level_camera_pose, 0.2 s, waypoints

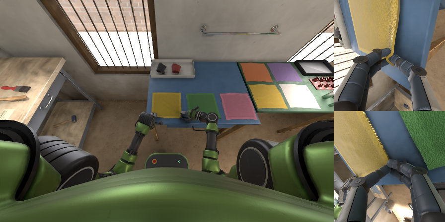R 121 794 355, -49 83 27, 72 56 -40, 0, tips 0 -6 143, 12 4 144, -12 8 146. L -96 794 356, 12 69 72, -12 73 -68, 0, tips 0 7 146, 12 -6 147, -12 -6 147. Base. Head 0 63. Camera 1575, 0 89 45, 100 0 0
R530698339451583527572556460000t500500500i500500500m500500500 L476698339512569572488573432000t500500500i500500500m500500500 B500500500 E500500

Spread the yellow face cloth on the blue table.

R530698339451583527572556460014t500488502i500512502m500508500 L476698340512569572488573432010t500511500i500489500m500489500 E501500
